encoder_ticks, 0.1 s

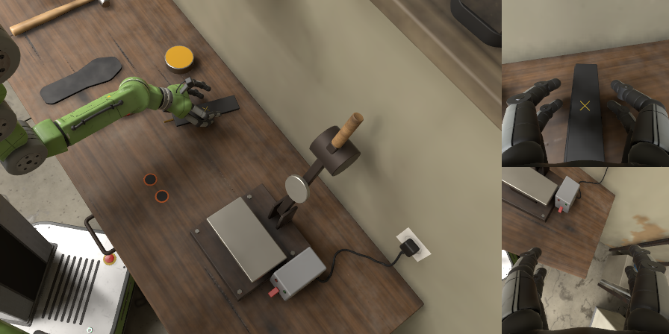R joints 16 25 15 96 151 144 139, 624 -240 304, 46 33 -82, 87 -34 35, 126, tips 18 -74 147, 18 74 147, -18 74 147, -18 -74 147. L joints 49 -19 13 91 39 -41 66, 430 498 33, 71 40 -58, 50 -87 0, 74, tips 18 45 146, 18 -45 147, -18 -45 146, -18 45 147. Torso joints 787. Camera 547 -253 1248, 3 43 -90, 98 15 10
2234,2336,2217,3143,3772,3686,3631,126,18,-74,147,18,74,147,-18,74,147,-18,-74,147,2609,1828,2198,3082,2489,1583,2793,74,18,45,146,18,-45,147,-18,-45,146,-18,45,147,787

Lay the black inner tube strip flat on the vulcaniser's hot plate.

2234,2336,2217,3143,3772,3686,3631,126,18,-74,147,18,74,147,-18,74,147,-18,-74,147,2608,1831,2194,3075,2491,1591,2785,74,19,44,147,18,-45,147,-18,-45,146,-18,45,147,787
